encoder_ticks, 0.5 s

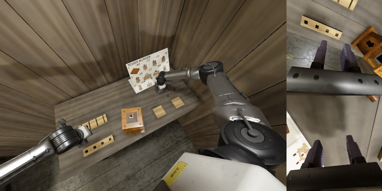R joints 58 57 -99 76 79 -51 128, 474 -458 866, 1 0 -100, -97 24 -1, 50. L joints 100 39 -123 124 68 -63 90, 441 166 1093, 21 0 -98, -1 -100 0, 32. Torso joints 516. Base. Head -40 63. Camera 208 -41 1645, 35 -29 -89, -65 -76 0
2703,2698,926,2912,2952,1473,3500,50,3189,2494,645,3456,2821,1335,3069,32,516,0,0,2048,1591,2764

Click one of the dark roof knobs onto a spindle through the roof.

2680,2729,949,2904,2964,1479,3650,50,3189,2494,645,3456,2821,1335,3069,32,516,0,0,2048,1592,2764
